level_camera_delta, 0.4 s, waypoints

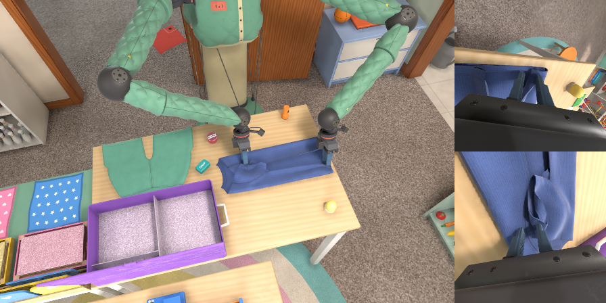R 13 1235 707, 8 90 -43, 17 -43 -88, 24. L 374 1235 688, 9 90 -42, 18 -43 -88, 24. Base. Camera 2048, -5 85 52, 100 5 0

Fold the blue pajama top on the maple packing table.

R504495530500500500500 L495477514501500500500 B500500500
